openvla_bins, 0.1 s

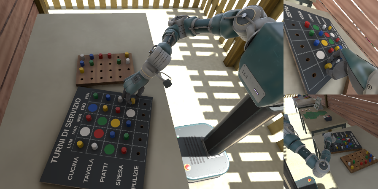R -39 21 795, -10 58 81, -88 32 -34, 16, tips 15 32 124, 24 64 126, 6 61 125, -10 42 56, -22 42 51. Base. Camera 715, 7 -56 -82

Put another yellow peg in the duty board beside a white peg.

128 127 127 128 128 128 52 128 128 129 128 129 129 128 129 129 128 128 128 128 128 128 128 128 128
